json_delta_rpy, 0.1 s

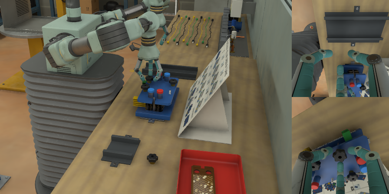R 400 -96 107, 4 4 -100, 81 58 5, 43, tips 0 -29 146, 25 14 147, -26 15 147. L 369 164 175, 0 -1 -100, 86 51 0, 43, tips 0 29 147, 26 -15 146, -25 -15 146. Base. Camera 687 -1395 692, -20 87 -46, 97 23 1

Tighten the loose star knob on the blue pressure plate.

{"right": {"grip": 0.24}, "left": {"grip": 0.31}}
